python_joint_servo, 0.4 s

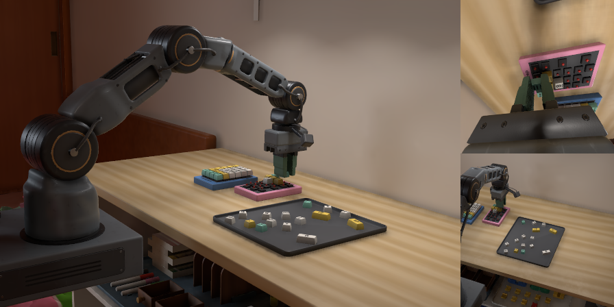R joints -4 49 66 0 64 93, 638 39 55, 0 0 -100, -100 -1 0, 17. Torso joints 375. Base. Camera -307 -1103 407, 55 81 -21, 83 -56 2
arm.servo_j([-0.066, 0.859, 1.160, 0.002, 1.121, 1.626])
arm.gripper.move(0.017)
torso.move(0.375)
base.move(0.000, 0.000, 0.000)

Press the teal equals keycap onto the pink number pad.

arm.servo_j([-0.066, 0.868, 1.164, 0.002, 1.107, 1.626])
arm.gripper.move(0.032)
